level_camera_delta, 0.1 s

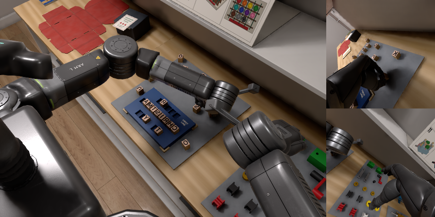R 167 580 300, 0 100 0, 78 0 63, 96, tips 15 -12 123, 21 106 124, 4 106 125, -13 107 122, -28 104 102. L 83 793 588, 0 100 0, 25 0 -97, 6, tips 15 -30 125, 16 -60 126, 7 -43 74, -9 -40 66, -21 -39 59. Base. Camera 1612, -9 79 61, 99 11 0

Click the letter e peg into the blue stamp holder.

R500500500 L500499500500500500494t501493497i501508496m500500498r500500497l500500498
